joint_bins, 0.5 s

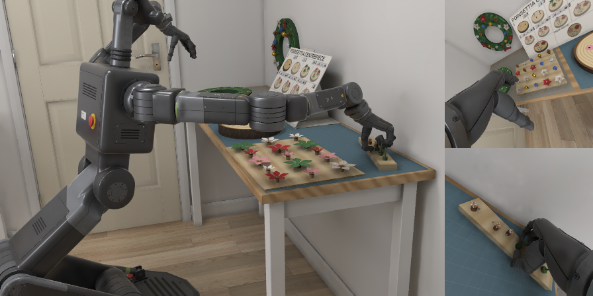R joints 98 52 -87 59 65 -55 37, 702 -479 15, 5 -3 -100, 92 -38 6, 14, tips 17 27 107, 17 67 108, 6 43 74, -10 40 66, -22 39 59. L joints 117 73 -62 102 85 -98 28, 477 394 265, 0 0 -100, -100 0 0, 96, tips 15 12 123, 21 -106 124, 4 -106 125, -13 -107 122, -28 -104 102. Torso joints 158. Base. Camera -425 -1444 501, 48 82 -30, 85 -52 -5

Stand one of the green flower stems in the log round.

128 128 128 128 128 128 128 11 128 132 128 129 120 128 128 128 128 128 128 128 128 128 128 128 128 128 128 128 128 128 255 128 128 128 128 128 128 128 128 128 128 128 128 128 128 128 128 128 128 128
